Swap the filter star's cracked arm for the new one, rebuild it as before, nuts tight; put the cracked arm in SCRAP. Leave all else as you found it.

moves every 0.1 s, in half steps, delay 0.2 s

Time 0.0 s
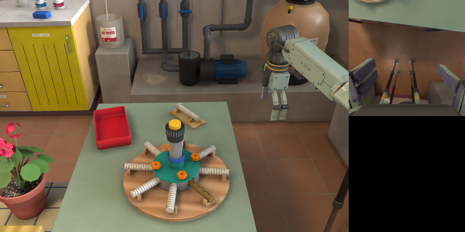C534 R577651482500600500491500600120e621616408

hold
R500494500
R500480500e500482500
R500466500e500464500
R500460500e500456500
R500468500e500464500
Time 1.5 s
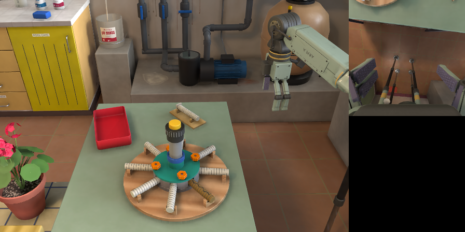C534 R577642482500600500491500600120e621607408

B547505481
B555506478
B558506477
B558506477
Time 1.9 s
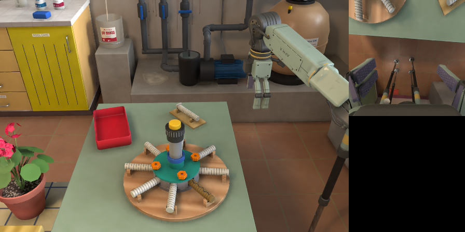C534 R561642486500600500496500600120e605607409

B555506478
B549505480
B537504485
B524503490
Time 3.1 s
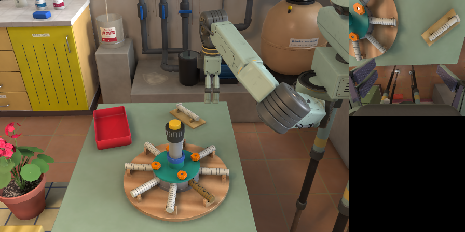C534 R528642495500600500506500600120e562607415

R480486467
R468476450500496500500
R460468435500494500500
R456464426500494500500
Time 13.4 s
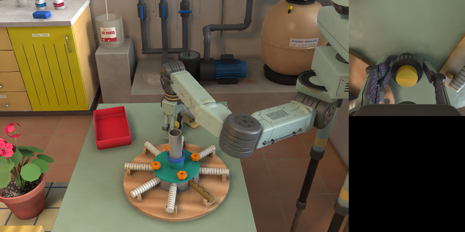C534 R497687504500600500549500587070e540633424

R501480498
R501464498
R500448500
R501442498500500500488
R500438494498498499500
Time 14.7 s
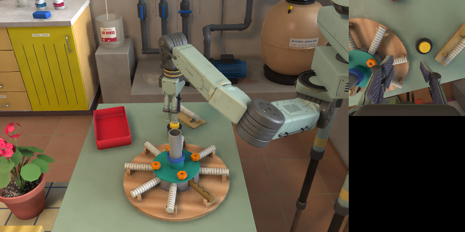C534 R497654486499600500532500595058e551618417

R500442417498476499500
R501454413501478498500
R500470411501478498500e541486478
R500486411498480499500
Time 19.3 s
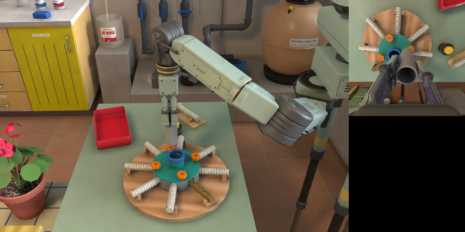C534 R493638459500600500503500600037e561612412

R473528596500514500500
R473528598500514500500
R475528597502512501500
R473530598501512502500
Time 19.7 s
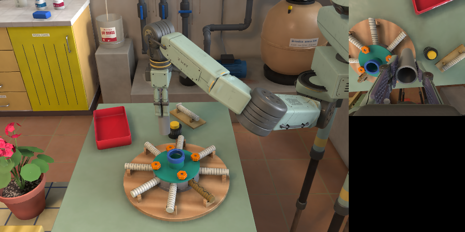C534 R488644481500600499513501599037e549613422

R473530598501514502500
R473528596500514500500
R473528598500514500500
R474528594501512502500
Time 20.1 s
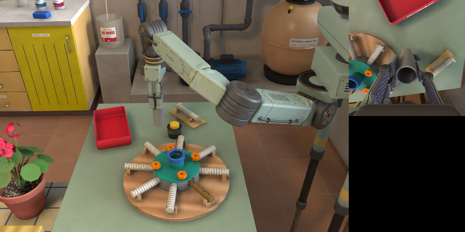C534 R482651502500600500523500597037e538615436

R474530594501514502500
R477532585499512502500
R479534575502510501500
R487536546502506501500
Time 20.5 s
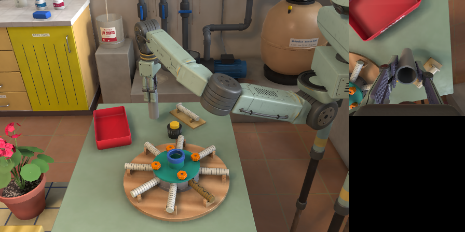C534 R476657523500600500533500594037e529618454

R495534519
R497526503
R500520500
R501512498
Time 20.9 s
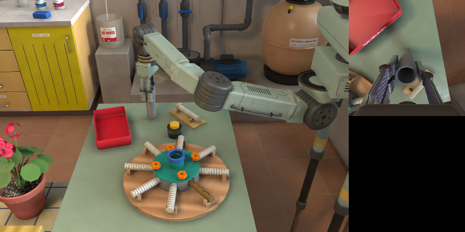C534 R473665534500600500538500593037e526622463

hold
hold
hold
R500504500500500500516
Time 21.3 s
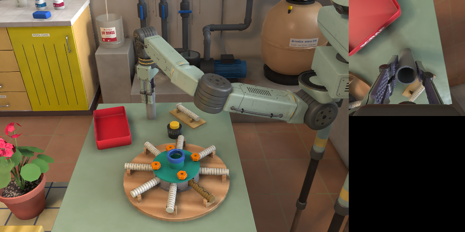C534 R473667535500600500538500593037e525623463

hold
hold
R501498498
R501494498
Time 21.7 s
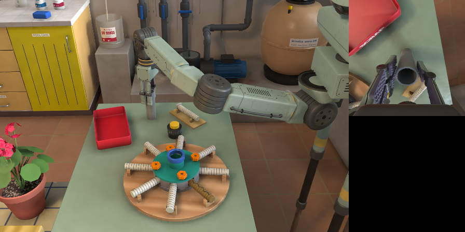C534 R473668535500600500538500593048e525624463

R500480500
R500460500
R500446500
R502440494500500500521
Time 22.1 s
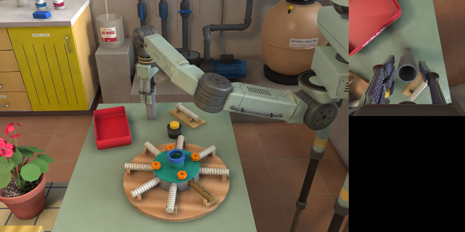C534 R473665534500600500538500593053e526623463

R509450469500498500500
R516466440500494500500
R521488415500490500500
R525500403500488500500
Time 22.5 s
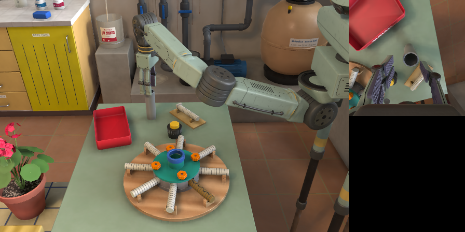C534 R474653530499600500536500593061e528617463

R528508398499486498500e538494407
R528510398499486498500e541498412
R528508398501488498500e544504415
R528508398501488498500
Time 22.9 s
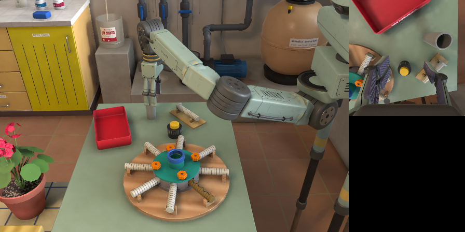C534 R480653509499600500527500596074e534616443

R528510398499488498500
R529510396498486499500
R528508398500486500500
R528508398501488498500
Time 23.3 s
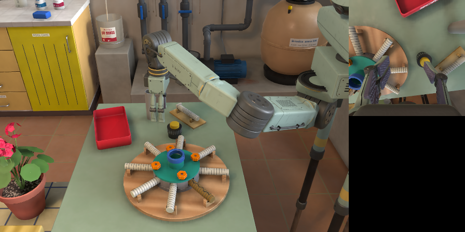C534 R486655486500600500518500598074e545617425

R527508395501488498500
R525508401498488499500
R527508404498488499500
R524508411499488498500
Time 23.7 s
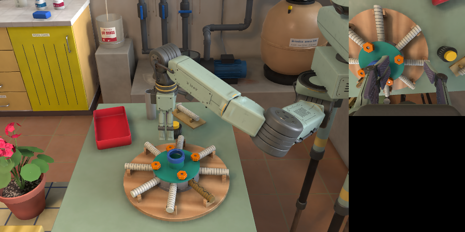C534 R492657464499600501508499600074e559620410

R519506433501492498500
R512504456500494500500
R506500479
hold
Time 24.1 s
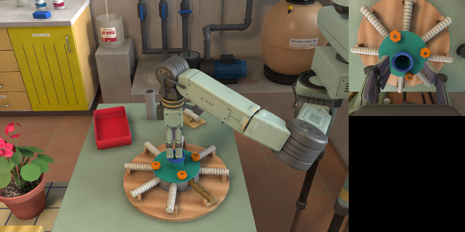C534 R497658447500600501501499600074e570623401

hold
hold
R500516500
R500530500
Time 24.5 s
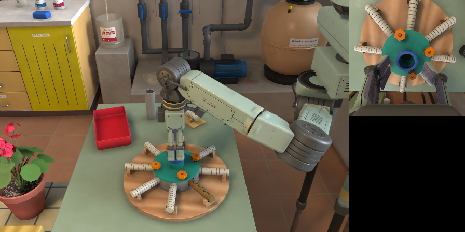C534 R497658445500600500500500600074e572623400

R500532500
R502526501
R502514501
hold
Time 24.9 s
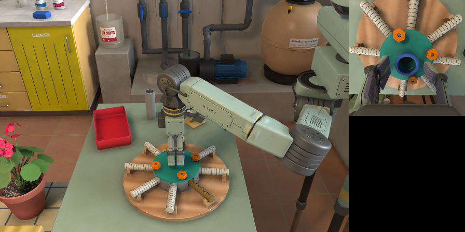C534 R498664445500600500500500600074e572626399

hold
R500500500500500500475
hold
hold
hold
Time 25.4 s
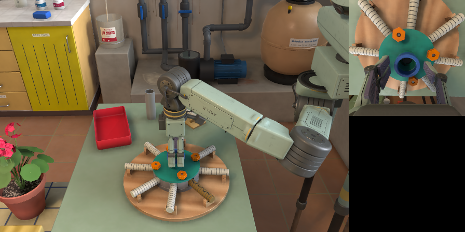C534 R498665445500600500500500600071e572627399

hold
hold
hold
R500500500500500500496
